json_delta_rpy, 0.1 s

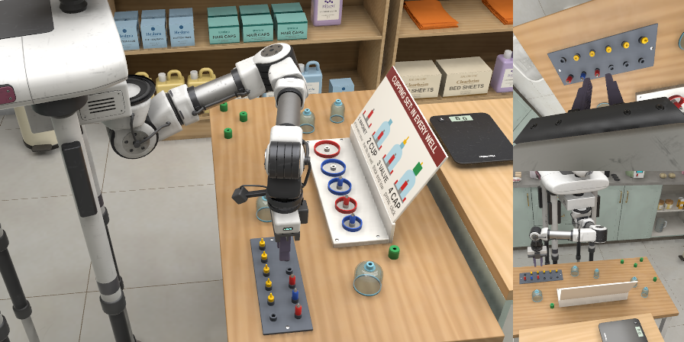R 473 -370 113, 0 0 -100, 22 98 0, 26. Base. Camera 163 -1193 991, 24 76 -61, 95 -31 -2

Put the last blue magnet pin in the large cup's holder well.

{"arm": {"position": {"x": 2.4, "y": -14.3, "z": -10.0}}}
